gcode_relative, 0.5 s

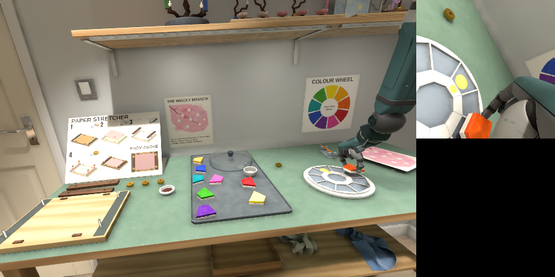R 446 -372 53, -11 -25 -96, 91 -41 0, 26, tips 15 18 124, 15 74 125, 6 44 66. Base. Camera 212 423 406, 79 -53 -31, -57 -82 -6

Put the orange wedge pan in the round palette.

G91 G1 X-0.5 Y-2.0 Z-10.7 A0.0 B0.2 C-0.3 S11.8
